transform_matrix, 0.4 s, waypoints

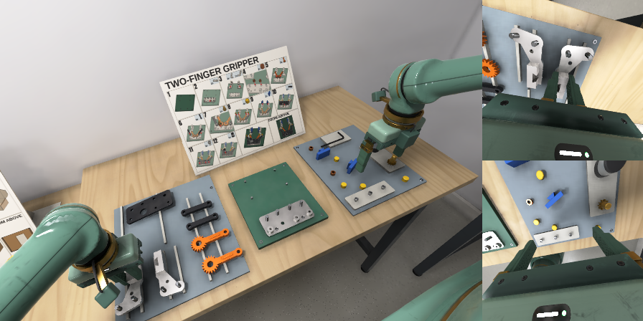R 418 -266 101, 0 1 -100, -2 -100 -1, 110. L 426 382 48, 1 0 -100, 2 100 0, 17. Base. Camera 161 178 556, 67 -20 -72, -39 -92 -10
right matrix: 1.000 -0.017 0.002 0.418 -0.017 -1.000 0.006 -0.266 0.002 -0.006 -1.000 0.101; gripper: 0.110
left matrix: -1.000 0.020 0.006 0.426 0.020 1.000 -0.001 0.382 -0.006 -0.001 -1.000 0.048; gripper: 0.017
base: 0.000 0.000 0.000

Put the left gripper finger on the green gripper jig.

left matrix: -1.000 0.020 0.007 0.429 0.020 1.000 -0.001 0.372 -0.007 -0.001 -1.000 0.069; gripper: 0.000
